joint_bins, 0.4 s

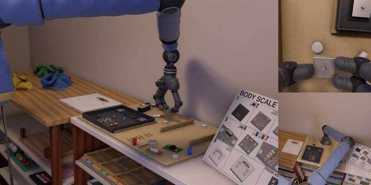R joints 97 28 -119 84 -64 10 55, 865 -190 65, -1 2 -100, -2 100 2, 26, tips 0 -26 159, 15 23 160, -15 22 160. Torso joints 804. Base. Camera -240 -1405 588, 59 77 -26, 80 -61 2

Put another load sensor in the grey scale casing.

139 133 116 170 135 128 51 20 128 128 128 128 128 128 128 128 128 127 128 128 128
